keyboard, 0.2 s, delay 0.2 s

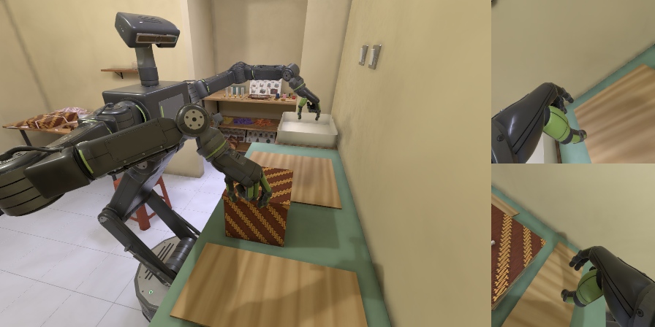R 4 327 429, 5 100 2, 97 -4 -23, 50, tips 15 14 124, 23 79 125, 6 79 126, -10 40 66, -21 39 60. L 302 301 1036, 1 100 0, -97 1 25, 43, tips 15 -7 125, 15 -86 126, 6 -44 75, -10 -40 66, -21 -39 60. Base. Camera 581, 0 47 88, 100 0 0

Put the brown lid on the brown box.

esc
